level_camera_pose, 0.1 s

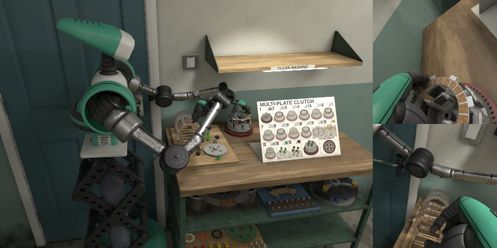R 34 585 1233, -44 89 13, -8 -19 98, 4, tips 16 33 124, 16 60 126, 7 43 75, -10 40 66, -22 39 60. L 310 716 1532, 4 100 4, -90 6 -43, 96, tips 14 23 117, 21 -115 119, 4 -113 120, -12 -116 116, -28 -107 100. Base. Camera 801, 0 44 90, 100 0 0
R509646558456589513492481598004t500500500i500500500m500500500r500500500l500500500 L578679633504600504410506457096t500500500i500500500m500500500r500500500l500500500 B500500500

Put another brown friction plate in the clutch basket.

Ri500499500 L577681633504600504410506457096t499498501i500505502r501505502
